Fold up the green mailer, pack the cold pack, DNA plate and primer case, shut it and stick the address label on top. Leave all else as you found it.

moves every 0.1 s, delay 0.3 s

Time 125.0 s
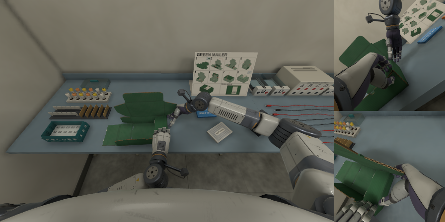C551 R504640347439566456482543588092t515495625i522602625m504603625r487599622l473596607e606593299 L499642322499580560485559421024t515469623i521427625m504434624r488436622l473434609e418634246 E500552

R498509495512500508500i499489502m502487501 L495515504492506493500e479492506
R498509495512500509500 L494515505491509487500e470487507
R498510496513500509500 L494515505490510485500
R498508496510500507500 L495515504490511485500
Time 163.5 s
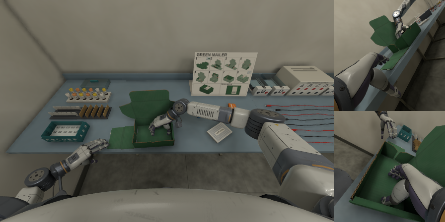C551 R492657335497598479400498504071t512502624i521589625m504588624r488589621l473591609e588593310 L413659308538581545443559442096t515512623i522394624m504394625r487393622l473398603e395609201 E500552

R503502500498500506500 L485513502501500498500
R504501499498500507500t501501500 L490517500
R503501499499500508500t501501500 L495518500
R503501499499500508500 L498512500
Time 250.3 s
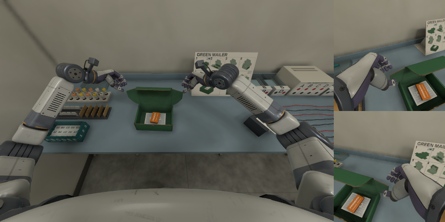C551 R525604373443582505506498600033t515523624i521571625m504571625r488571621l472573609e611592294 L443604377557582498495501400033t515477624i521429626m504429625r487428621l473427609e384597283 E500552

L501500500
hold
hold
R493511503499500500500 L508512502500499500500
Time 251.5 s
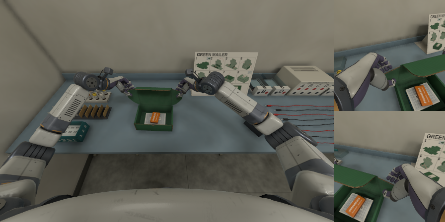C551 R518616376443582503505500600033t515523624i521571625m504571625r488571621l472573609e605597296 L452616379557582499498500400033t515477624i521429626m504429625r487428621l473427609e389603284 E500552

Ri500496500m500496500r500496500l500495500 Lt500496500i500506500m500504500r500504500l500504500
Rt500504500i500496500m500496500r500496500l500495500 Lt500496500i500506499m500504500r500504500l500505500
Ri500496500m500496500r500496500l500495500 Li500506499m500504500r500504500l500505500
Rt500504500i500496500m500496500r500496500l500495500 Lt500496500i500505500m500504500r500504500l500505500
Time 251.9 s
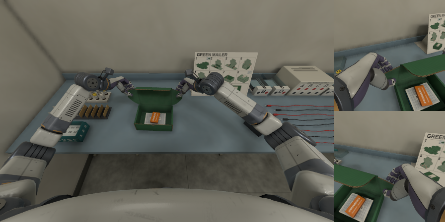C551 R518616376443582503505500600027t515526624i521568625m504568625r488569621l472570609e605597296 L452616380557582499498500400027t515474624i521433626m504432625r487431621l473429609e389603284 E500552

Rt500504500i500496500m500495500r500496500l500495500 Lt500496500i500504500m500504500r500504500l500505500
Ri500496500m500495500r500496500l500495500 Li500504500m500504500r500504500l500505500
Rt500504500i500496500m500495500r500496500l500495500 Lt500496500i500505500m500505500r500504500l500505500
Rt499504500i500496500m500495500r500496500l500495500 Lt500496500i500504500m500505500r500504500l500506500
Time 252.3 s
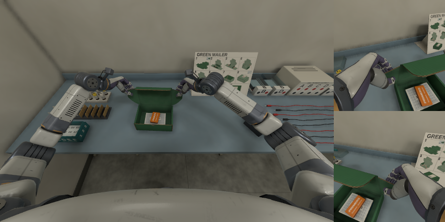C551 R518616376443582503505500600018t515530624i521563625m504563625r488564621l472564609e605597296 L452616380557582499498500400017t515470624i521440625m504437625r487436621l473435609e389603284 E500552

Rt499504500i500496500m500495500r500496500l500495500 Lt500496500i500505500m500505500r500505500l500506500
Rt500504500i500495500m500495500r500496500l500495500 Lt500496500i500505500m500505500r500505500l500506500
Rt500504500i500495500m500495500r500496500 Lt500496500m500505500r500505500
Rt500499500i500495500r500496500 Lt500496500i500500499m500504500r500505500
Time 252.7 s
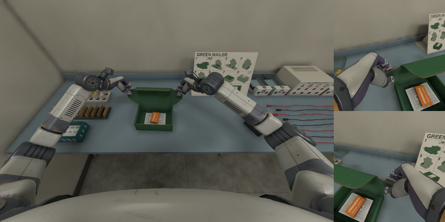C551 R518616376443582503505500600009t516534624i521559625m504558625r488560621l472558609e605597296 L452616380557582499498500400009t515467624i521444625m504441625r487440621l473440609e389603284 E500552

Rt501505498i500498499m500499499r500493500l500497500 Lt500496498i500504498m500500499r500508500l500504500
Rt502514495i500495497m501497498 Lt501487495i499509497m500502498
Rt503523491i499492496m501496497 Lt502478491i499513495m500504497r501503499
Rt502524490i499490495m501495497r500497498 Lt502476490i499514494m500505498r501504498
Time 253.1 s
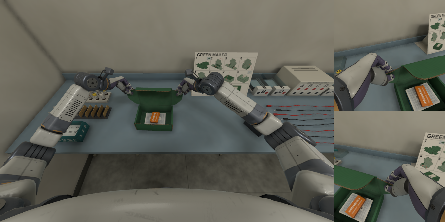C551 R518616376443582503505500600001t515537625i521554625m504553626r488555621l472553609e605597296 L452616380557582499498500400001t515463625i521448626m504447626r487446621l473447610e389603284 E500552

Rm500494497r501496498 Li499514494
Ri500489495 Lr501503498
Lr501504499
Li498515494
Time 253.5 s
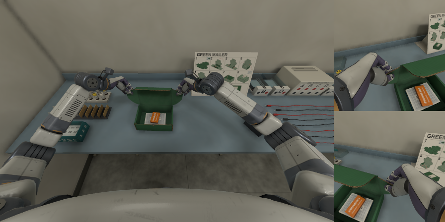C551 R518616376443582503505500600000t515539624i520553625m504552625r487551622l472550609e605597296 L452616380557582499498500400000t516461624i521449626m504449624r487450622l473450610e389603284 E500552

hold
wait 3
R500499500500501501500 L501500499499498500500
R499499497500508500500 L501500497499492500500r501505498
R499500494500516500500 L501500494500485500500
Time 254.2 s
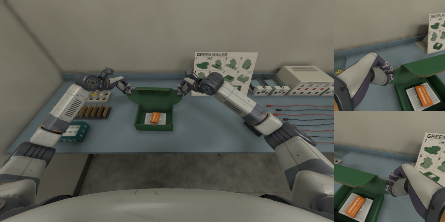C551 R518616376443582503505500600000t515539624i522552624m504552625r488551622l472550609e605597296 L452616380557582499498500400000t516462624i523449626m504449624r487451622l473451610e389603284 E500552

R498499492500520500500 L501500492500482500500
R497499491500521501500 L502500492500481500500
R497500492500521501500 L503500493500480500500
R496500493500520500500i498490496r501495497 L504501493500480500500
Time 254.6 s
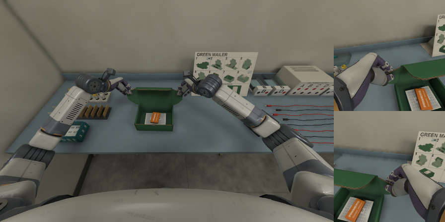C551 R518616375444582511519500598000t515539624i522552624m504552625r488551622l472550609e604599295 L452616378557582507512500401000t516462624i523449626m504449624r487451623l473451610e389604282 E500552

R495500493500520500500 L504501493500480499500r502507497
R494500493500521501500e476510507 L504501493500481499500
R494500493500521501500e474508508 L505501493500481500500
R493500493499521500500 L506501494500480500500
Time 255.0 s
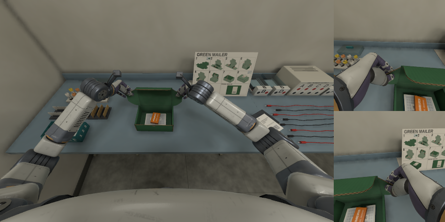C551 R517616373450582527547499589000t515540624i521552625m504552625r488551622l472550609e598604296 L452616376552582523539500408000t516462624i523450626m504449624r487450623l473451610e391608280 E500552

R493501493499521500500 L507501494500480500500
R492500493500520500500t502521491r500497498 L508501493500481499500e522510509
R489500492500517500500 L510500492500484499500
R487500492500513500500 L513500491500488499500
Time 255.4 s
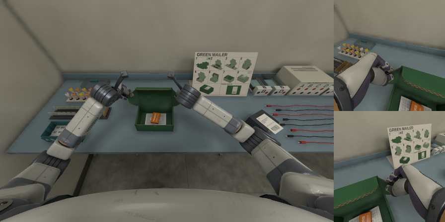C551 R515616371459582540570500571000t515540624i520553625m503552625r488551621l472550609e588608298 L453616374544582536563501422000t516462624i523450626m504449624r487451623l473451610e397613280 E500552

R484500493500505500500 L515500492499495500500
R483501493500499500500i500486494r500499500 L517501493500501500500i496517492r501504498
R487503489501497500500t501519492i500486495r500501501 L514503489501504500500
R490507482503497501500e502506494 L509507483503504499500
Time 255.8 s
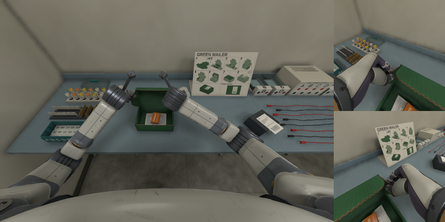C551 R512616368469582548584499554000t515541623i520555625m503552625r488549620l472550609e576611301 L456615371536582545578500437000t517461624i523448626m504450624r488453622l473451610e405617282 E500552

R492510479505497501500t497518492m501496498e506508491 L506511479505503499500t499480491i497519492m501501499r499499500
R492513478507497500500e507509488 L506513479507502499500
R493516480509497500500 L505516480509502500500
R494517482512497500500t496517492i501482493 L503518482512502500500i502518493
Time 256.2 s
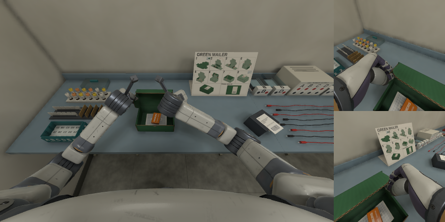C551 R509616364469581550583498555000t518541623i519559627m504551625r488549620l472550609e574612300 L459616367537581546577502436000t518460624i522445627m504450624r489457620l473451610e406619280 E500552

R494520482514497499500 L501521483514503499500
R494522484514496499500 L501523484515504499500e484502459
R495523486514495499500t494516493 L501524486515504500500t497481492i500520492e486500462
R497524487515495499500 L500525488515503500500
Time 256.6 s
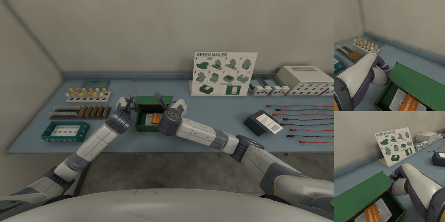C551 R508621356469571564583487554000t518542623i521560627m504552625r488549620l472550609e578616295 L459621359537571560576513437000t517460624i519444627m505449624r488455620l473451610e401622268 E500552

R498526488515496499500 L499526490515503500500m500502499
R498525491513497498500 L501523491514504500500
R498518495508497498500t493518492m500497498 L502516494509504500500t491477491
L502509498503504500500
